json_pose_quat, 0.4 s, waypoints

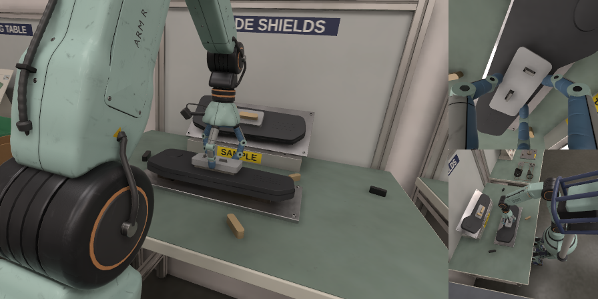R 393 -1 81, -2 -1 -100, 100 0 -2, 70, tips 0 -46 147, 35 22 146, -35 22 146. Base. Camera -206 -209 317, 90 29 -32, 33 -94 8
{"arm": {"position": [0.393, -0.001, 0.081], "rotation": [0.004, -0.709, -0.706, 0.011], "gripper": 0.070, "thumb": [0.000, -0.046, 0.147], "index": [0.035, 0.022, 0.146], "middle": [-0.035, 0.022, 0.146]}, "base": [0.000, 0.000, 0.000]}

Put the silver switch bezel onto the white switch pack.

{"arm": {"position": [0.393, -0.001, 0.072], "thumb": [0.000, -0.047, 0.147], "index": [0.036, 0.022, 0.146], "middle": [-0.036, 0.022, 0.146]}}
